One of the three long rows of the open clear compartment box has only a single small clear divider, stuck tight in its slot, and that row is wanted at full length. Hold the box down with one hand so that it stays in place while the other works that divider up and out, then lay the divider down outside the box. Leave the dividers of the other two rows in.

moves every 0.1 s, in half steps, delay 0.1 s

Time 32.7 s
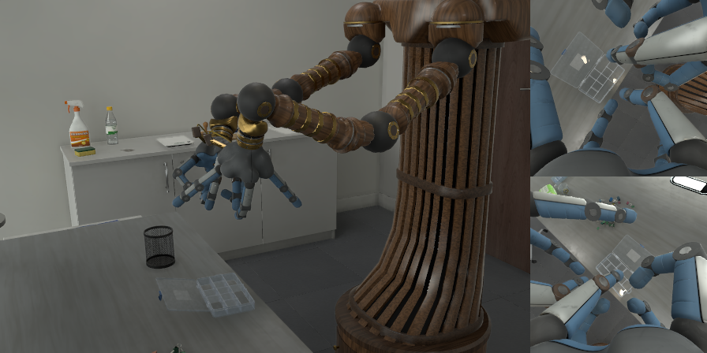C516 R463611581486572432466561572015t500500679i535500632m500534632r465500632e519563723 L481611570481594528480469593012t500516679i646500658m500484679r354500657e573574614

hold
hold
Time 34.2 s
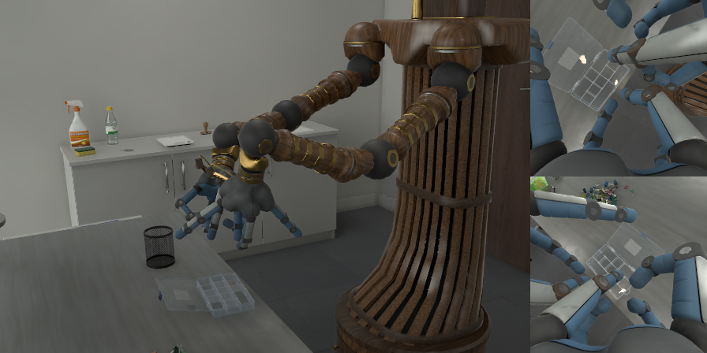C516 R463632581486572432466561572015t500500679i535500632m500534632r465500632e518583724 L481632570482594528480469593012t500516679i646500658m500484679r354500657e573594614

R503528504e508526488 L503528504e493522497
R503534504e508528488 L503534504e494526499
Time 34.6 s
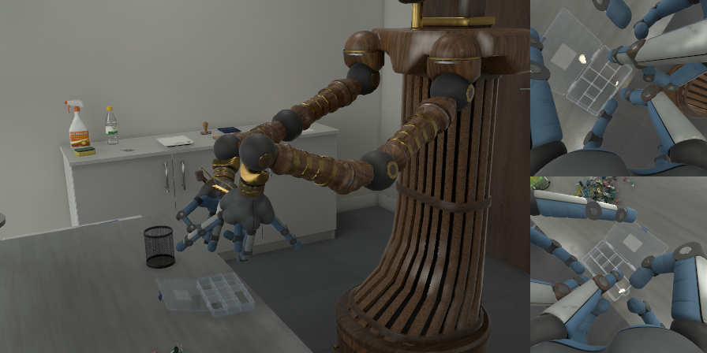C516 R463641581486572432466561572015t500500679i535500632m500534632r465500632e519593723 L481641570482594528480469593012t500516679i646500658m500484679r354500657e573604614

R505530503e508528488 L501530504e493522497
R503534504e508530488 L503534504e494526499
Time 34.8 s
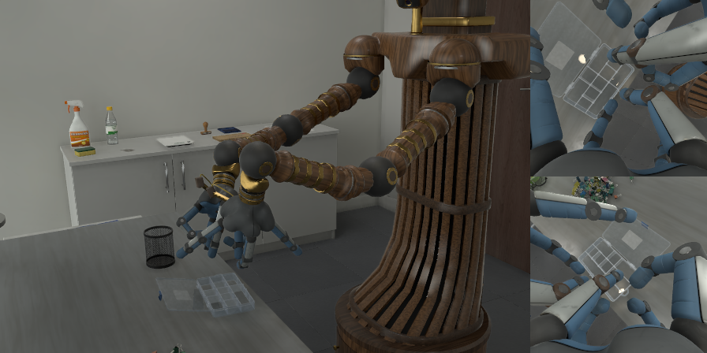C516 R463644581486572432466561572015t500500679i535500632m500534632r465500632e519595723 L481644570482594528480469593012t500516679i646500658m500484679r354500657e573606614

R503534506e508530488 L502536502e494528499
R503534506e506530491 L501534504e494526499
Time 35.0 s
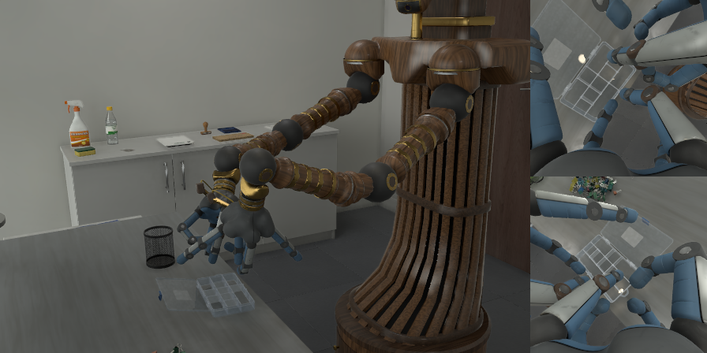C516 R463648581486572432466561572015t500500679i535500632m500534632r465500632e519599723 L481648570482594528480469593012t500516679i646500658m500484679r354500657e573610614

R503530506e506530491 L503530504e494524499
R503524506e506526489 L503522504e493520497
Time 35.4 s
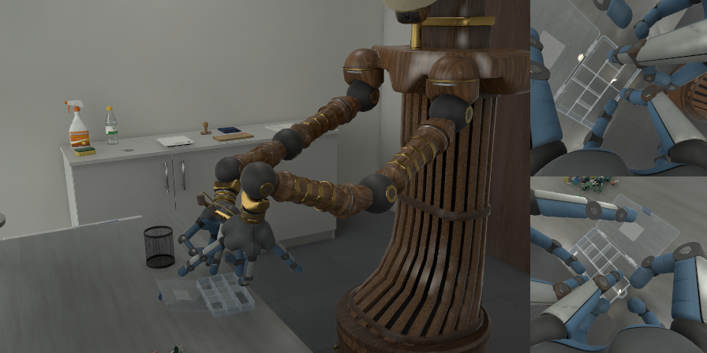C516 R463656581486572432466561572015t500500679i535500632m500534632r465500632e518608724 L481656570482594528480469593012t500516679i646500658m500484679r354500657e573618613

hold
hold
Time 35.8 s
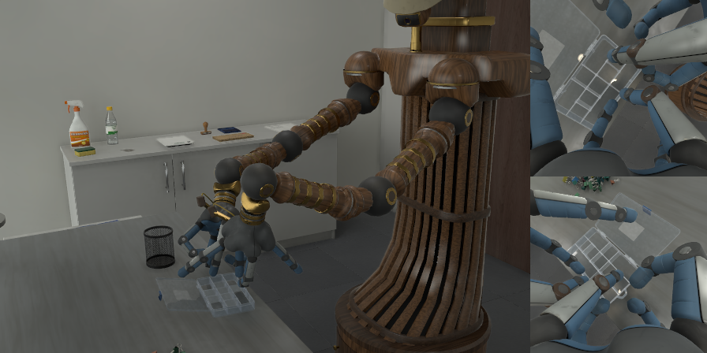C516 R463655581486572432466561572015t500500679i535500632m500534632r465500632e518608724 L481655570482594528480469593012t500516679i646500658m500484679r354500657e573618613

R500500502 L497498505
R500502500 L493496507500502498500
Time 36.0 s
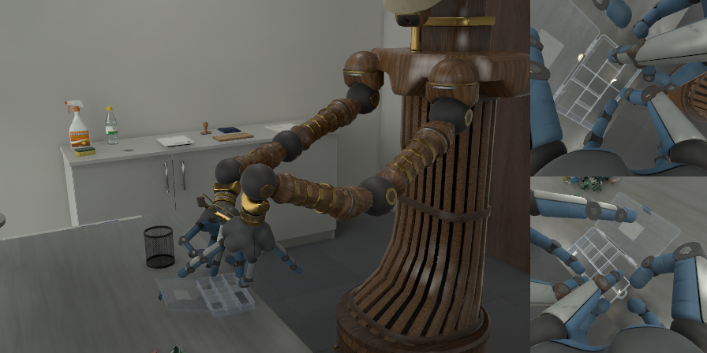C516 R463656581486572432466561572015t500500679i535500632m500534632r465500632e518608723 L481656570482594528480469593012t500516679i646500658m500484679r354500657e573618613

R500504500 L490494510
R500506502 L490496512
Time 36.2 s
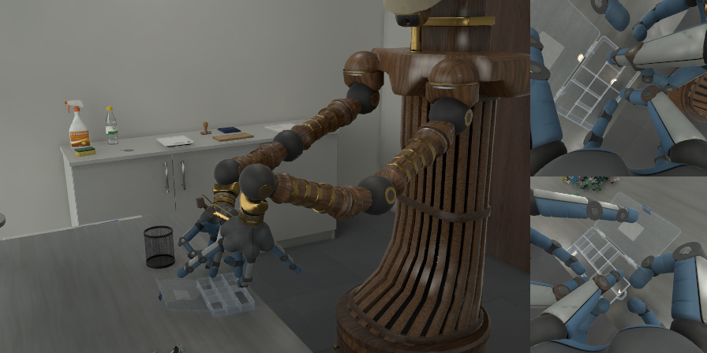C516 R463657580486572432466561572015t500500679i535500632m500534632r465500632e520606722 L480655571483594528480469593012t500516679i646500658m500484679r354500657e571616614

R500506502 L492500510
R503506504 L493504507
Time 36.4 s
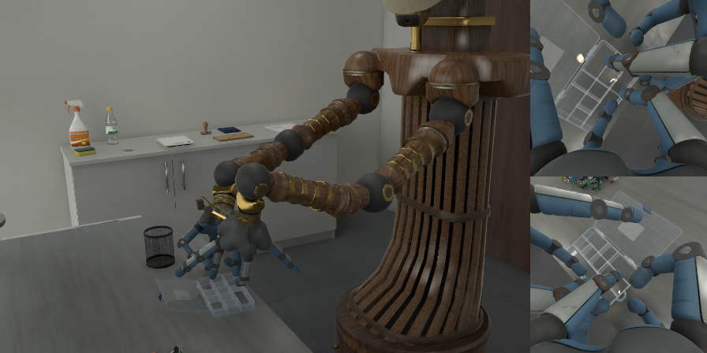C516 R463658580486572432466561572015t500500679i535500632m500534632r465500632e520606721 L479656572483594528480469593012t500516679i646500658m500484679r354500657e571616614

R503508504 L497510505
R503510506 L501516504
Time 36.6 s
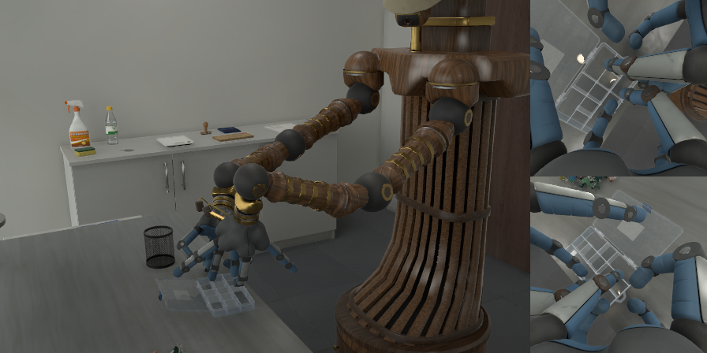C516 R462658580486572432466561572015t500500679i535500632m500534632r465500632e521606721 L478656572483594528480469593012t500516679i646500658m500484679r354500657e571616615

R503514506 L503518504
R503518506 L501516504
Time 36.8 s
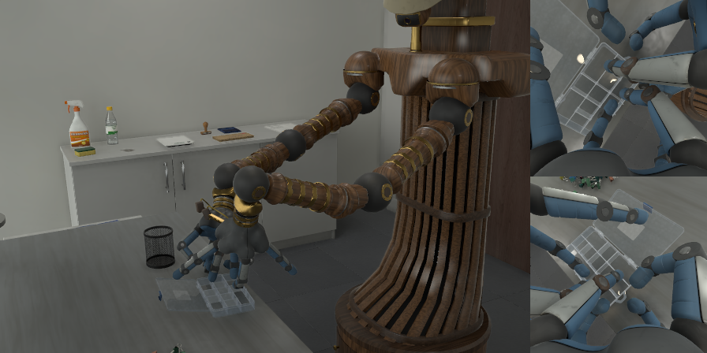C516 R462659580486572432466561572015t500500679i535500632m500534632r465500632e521607721 L478658572483594528480469593012t500516679i646500658m500484679r354500657e571617615

R503522506 L500516502
R503526506 L500516502
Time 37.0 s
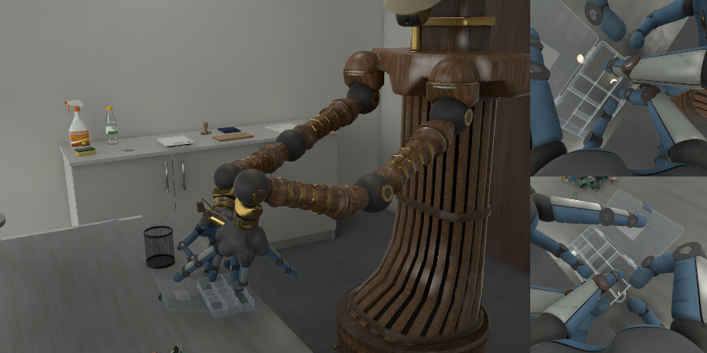C516 R462659580486572432466561571015t500499679i535500632m500534632r465500632e521607721 L478660573483594528480469593012t500516679i646500658m500484679r354500657e571617615

L500512502
Rt500501500 L500508502
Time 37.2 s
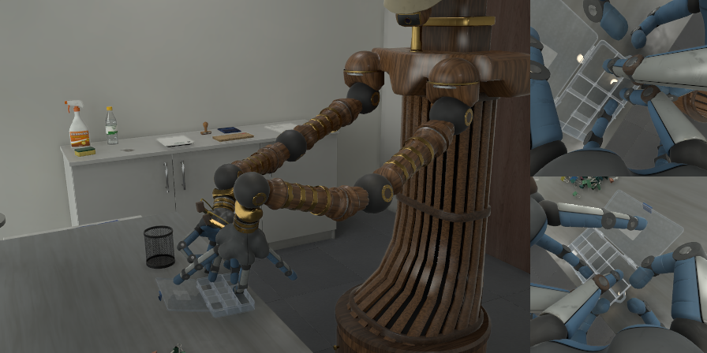C516 R462659580486571431466562571015t500499679i535500632m500534632r465500632e521607721 L478661573483594528480469593012t500516679i646500658m500484679r354500657e571618615

Lm500498501
hold
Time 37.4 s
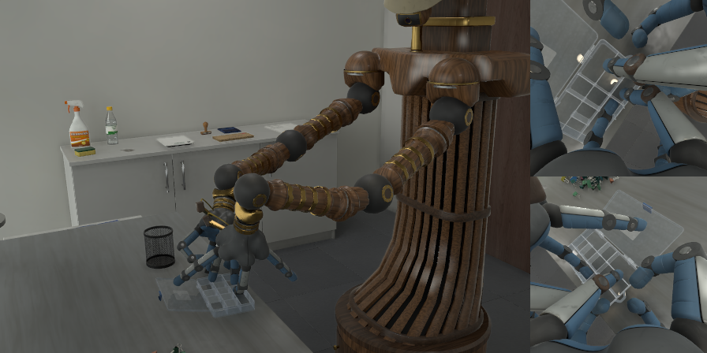C516 R462659580486571431466562571015t500499679i535500632m500534632r465500632e521607721 L478662573483594528480469593011t500516679i646500658m500486678r354500657e571618615

Lm500496502
Rt500499500
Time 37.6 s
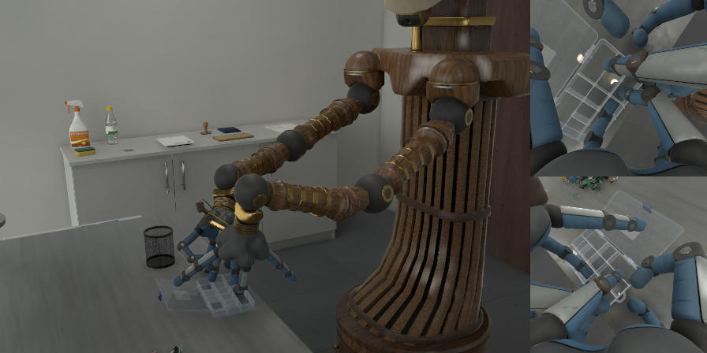C516 R462659580486571431466562571015t500500679i535500632m500534632r465500632e521607721 L478662573483595528480469593010t500516679i646500658m500487677r354500657e571618615

L500502502t500497500m500499502
Lt500495500m500502502
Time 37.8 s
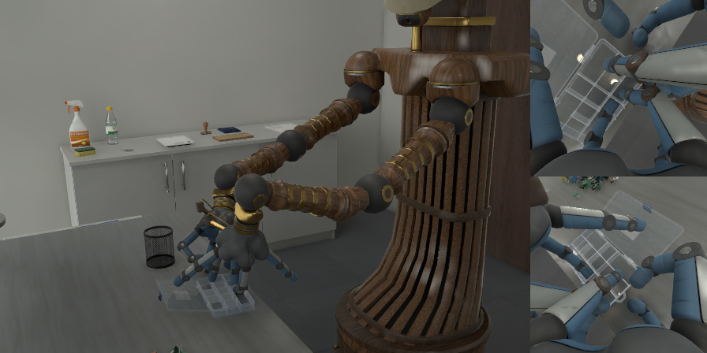C516 R462659580486571431466562571015t500500679i535500632m500534632r465500632e521607721 L478662573483595528480469593010t500516679i646500658m500487677r354500657e571618615

Rt500501499 Lt500495500
Lt500495500m500497501
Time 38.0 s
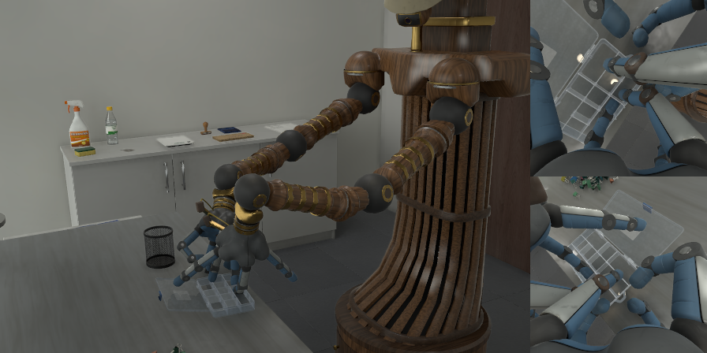C516 R462659580486571431466562571015t500499679i535500632m500534632r465500632e521607721 L478662572483595528480469593003t500512679i646500658m500489678r354500657e571618615

Lt500495500
Lt500497498m500503498
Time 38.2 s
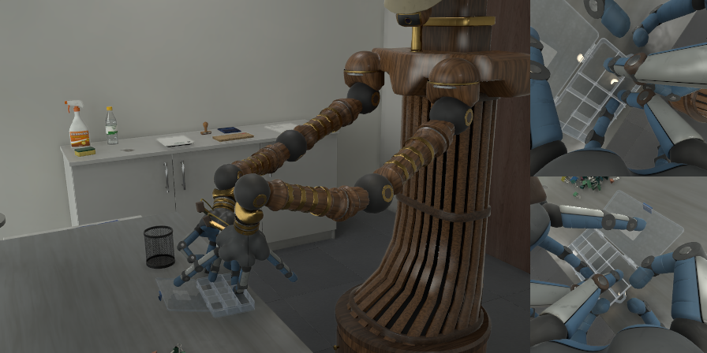C516 R462659580486571431466562571015t500499679i535500632m500534632r465500632e521607721 L478662572483595528480469593002t500510679i646500658m500489678r354500657e571618615

R503526506t500502499 Lt500489492i496500503m500518490r503500503
L501500504t500479484i493500506m500533477r506500506
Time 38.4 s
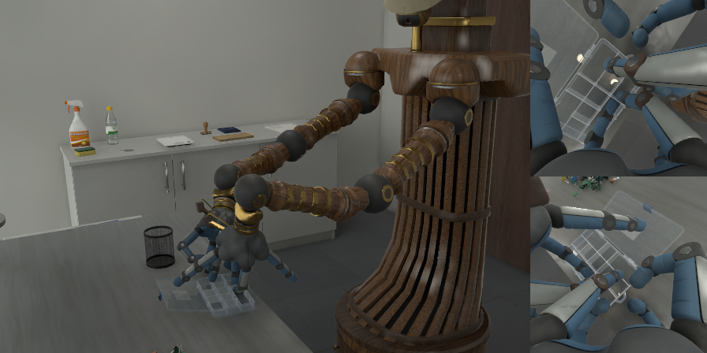C516 R462659580486571431466562571015t500499679i535500632m500534632r465500632e521607721 L478662572483595528480469593000t500508678i646500658m500489677r354500657e571618615

L501496504t500473479i492500506m500540467r508500506
L501490504i492500506r509500507
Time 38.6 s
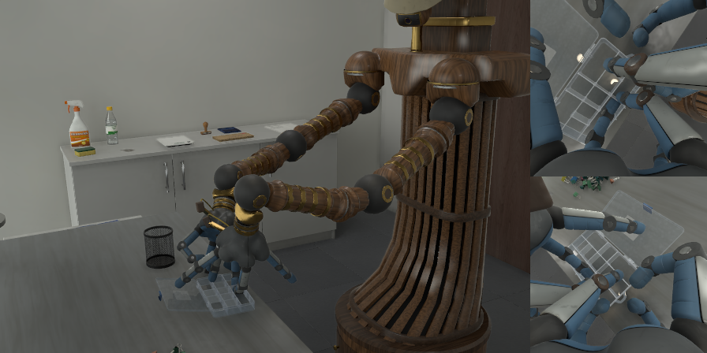C516 R462659579486571431466562571015t500500678i535500632m500534632r465500632e521607721 L478663572483595528480469593000t500507677i641500662m500491677r357500661e571618615

L501486504i492500506r509500507
L501486504i492500505r505500503
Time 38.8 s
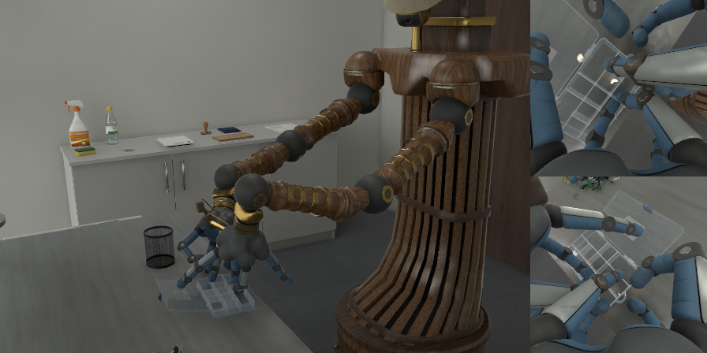C516 R462659579486571431466562571015t500500678i535500632m500534632r465500632e521607721 L478661572483595527480469593000t500507677i635500666m499493676r368500669e571618615

L499488504t500473479i492500505m502536470r502500501
L499484504i492500505
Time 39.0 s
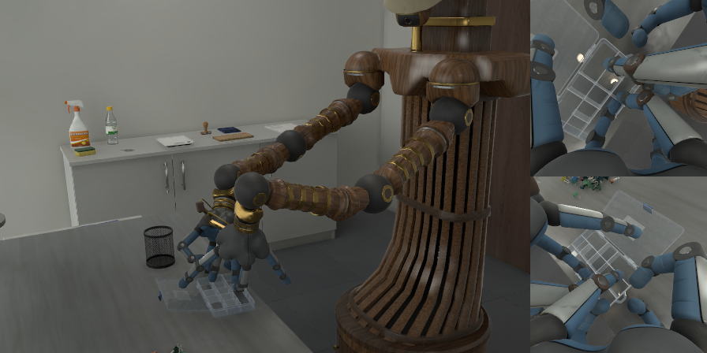C516 R462659579486571431466562571015t500500678i535500632m500534632r465500632e521607721 L478661572483595527480469593000t500507677i631500669m499493676r370500670e571618615

L501482506i492500505r505500503
L499484506i491500505r506500504
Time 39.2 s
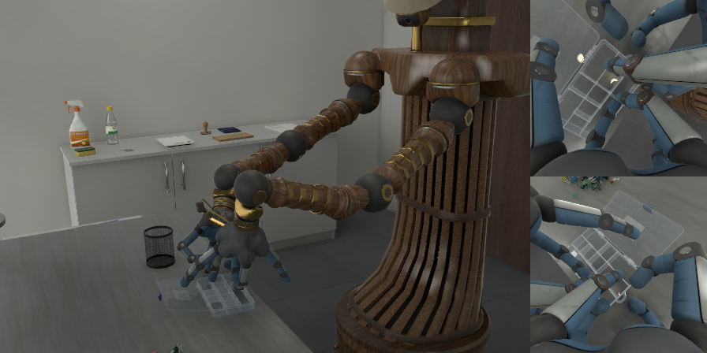C516 R462659579486571431466562571015t500500679i535500632m500534632r465500632e521607721 L478659572483595527480469593000t500507677i626500672m499493676r371500671e571617615

L499486504i492500504m502537469r506500504
Rt500502500 L499484504
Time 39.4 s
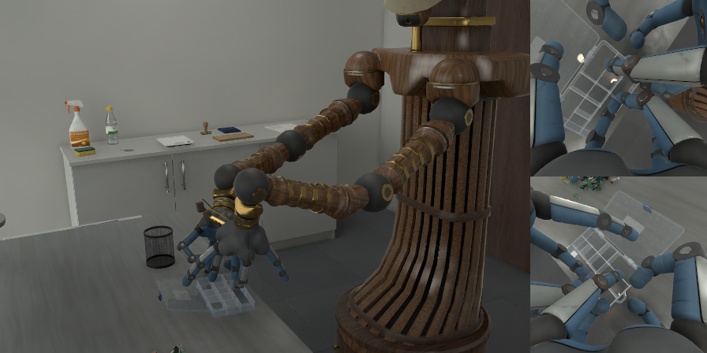C516 R462659579486571431466562571015t500500678i535500632m500534632r465500632e521607721 L478659572483595527480469593000t500507677i621500674m499493676r374500673e571617615

L499482504i495500502r501500500
L499486504
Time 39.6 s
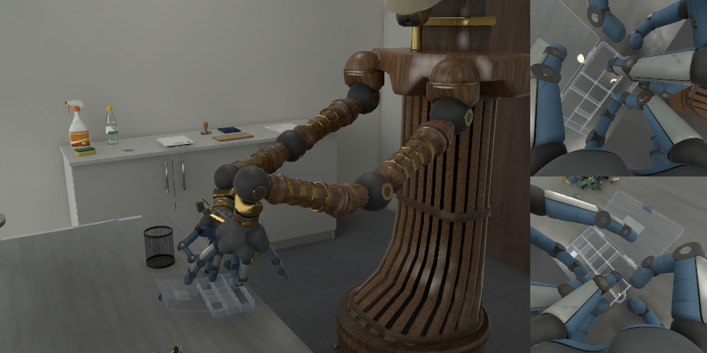C516 R462659580486571431466562571015t500500679i535500632m500534632r465500632e521607721 L478657573483595528480469593000t500507677i618500676m499493676r376500674e570616615

Rt500505497 L500490502
Rt500507496 Lr502500501
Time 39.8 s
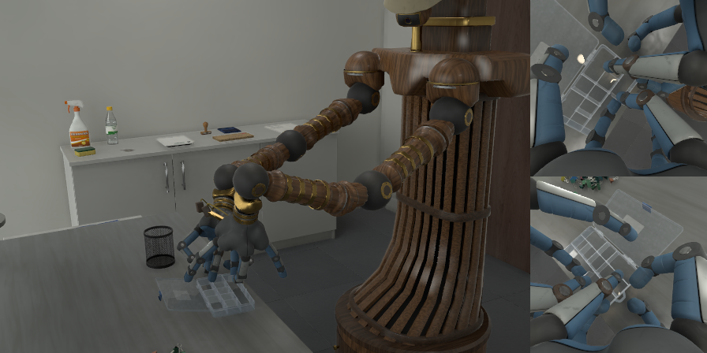C516 R462659580486571431466562571015t500500679i535500632m500534632r465500632e521607721 L478656573483595528480469593000t500507677i616500677m499493676r377500674e570615615

R503526506t500506497 Lr504500502
Rt500503498
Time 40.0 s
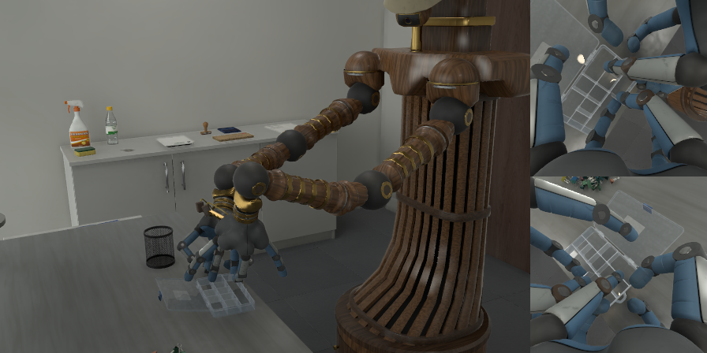C516 R463659579486571431466562571013t500501679i535500632m500534632r465500632e521607720 L478655573483594528480469593000t500507677i616500677m499493676r377500674e570615615

Rt500504497
R503526508t500505497 L500498502r503500501
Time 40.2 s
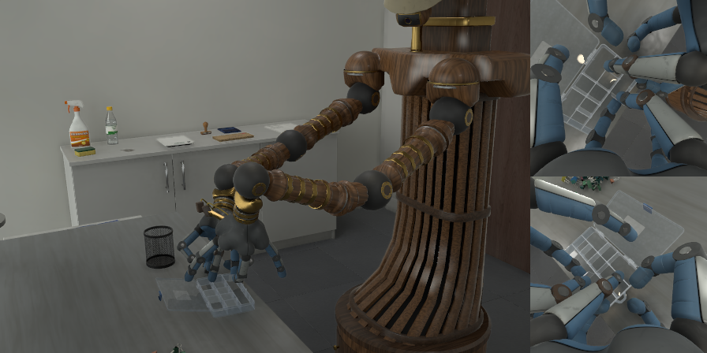C516 R462659579486571431466562571013t500501679i535500632m500534632r465500632e521607720 L478655573483594528480469593000t500507677i616500677m499493676r380500675e570615615

Rt500500499
L500500502
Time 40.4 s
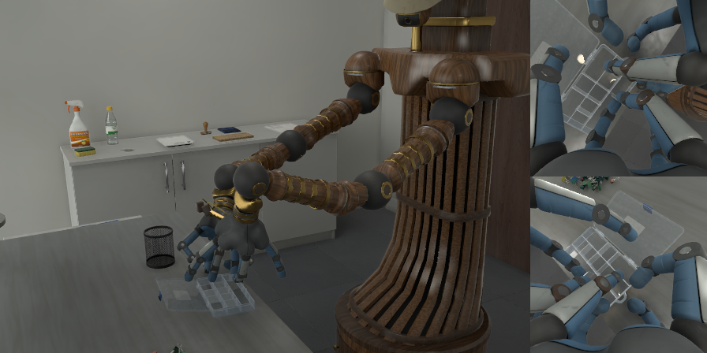C516 R463659579486571431466562571014t500501679i535500632m500534632r465500632e521607721 L478655573483594528480469593000t500507677i616500677m499493676r382500676e570615615

L500502500t499473479r502500501
R503526506
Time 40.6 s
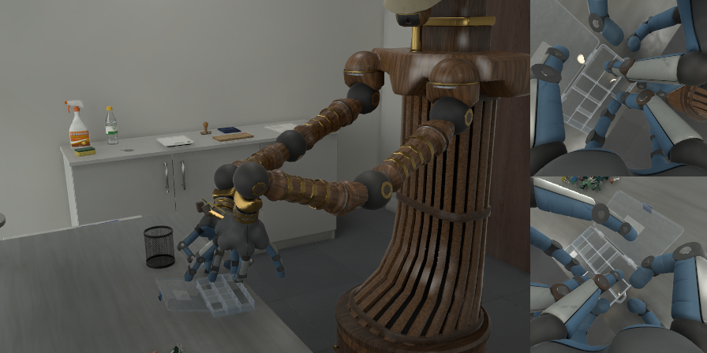C516 R462659580486571431466562571015t500499679i535500632m500534632r465500632e521607721 L478655573483594528480469593000t500507677i616500677m499493676r383500676e570615615

hold
Rt500503499
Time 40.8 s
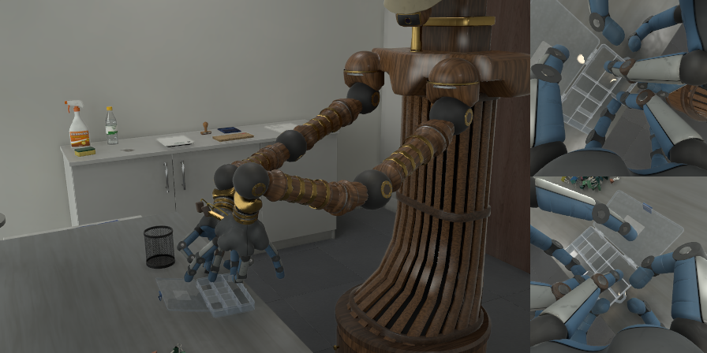C516 R462659580486571431466562571015t500499679i535500632m500534632r465500632e521607721 L478655572483594528480469593000t500507677i616500677m499493676r384500677e570615615

hold
R503522506 L500498502
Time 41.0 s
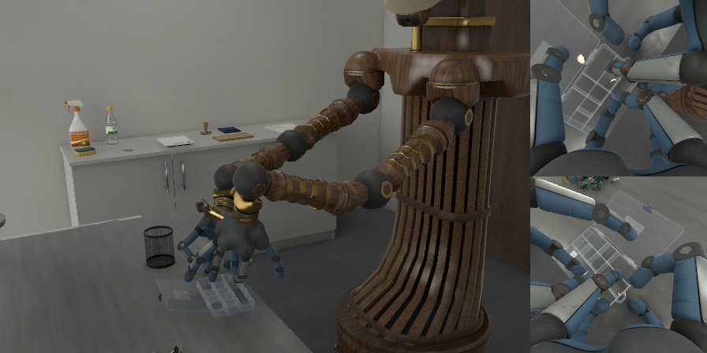C516 R462659580486571431466562571015t500500679i535500632m500534632r465500632e521607721 L478655572483594528480469593000t500507677i616500677m499493676r384500677e570615615

R503514506
R503504506 L503498504498500500500
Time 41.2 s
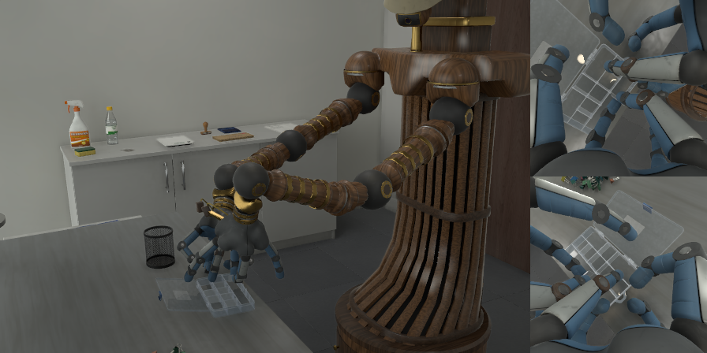C516 R462659580486571431466562571015t500500679i535500632m500534632r465500632e521607721 L477655572483594528480469593000t500507677i616500677m499493676r384500677e570615615

R503494506
R503480506 L503496504t499474479m503536469
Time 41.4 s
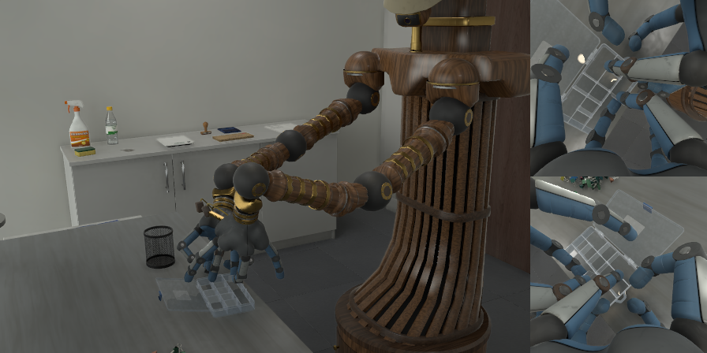C516 R462659579486572432466561571014t500500679i535500632m500534632r465500632e521607721 L478656572483595527480470593000t500507677i616500677m499493676r384500677e570615615

R503468506
R506456511t500499500 L503494504500500500500
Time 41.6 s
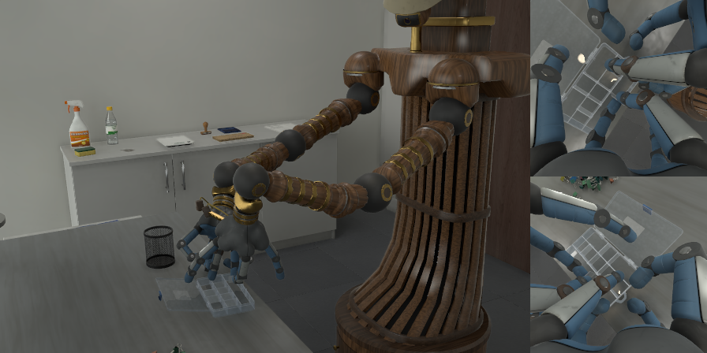C516 R462656579486572432466561572013t500502678i535500632m500534632r465500632e520606721 L478656572483595527480470593000t500507677i616500677m499493675r384500677e570616615

R508448519t500498501 Lt499473479
R506454533 L499494506500498500500t499473480
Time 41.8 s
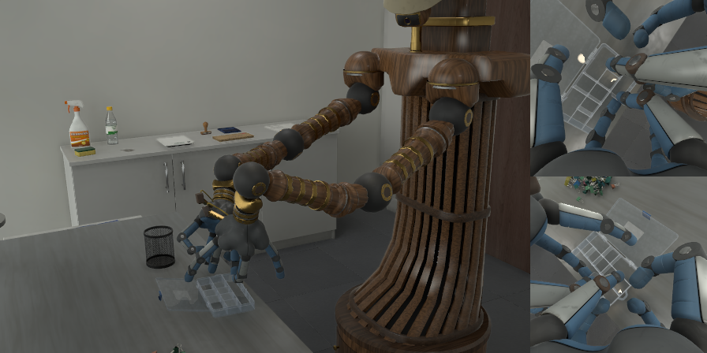C516 R463652580486572432466561572013t500501678i535500632m500534632r465500632e519606722 L478655572483595527480470593000t500507677i616500677m499493675r384500677e570616615

R511470551e459526554 L494488513502496500500t499473479
R514484567500500498500 L488480523502494500500t499473479
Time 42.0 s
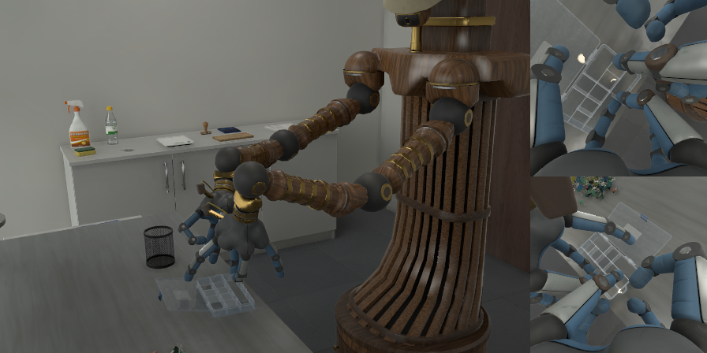C516 R464647584486572432466561572015t500500679i535500632m500534632r465500632e515607726 L477655573483595527479469593000t500507677i616500677m499493675r384500677e570616615

R515490572 L478470536502490500500t499473479
R517492572 L470470550504486497500t499473479m504536469
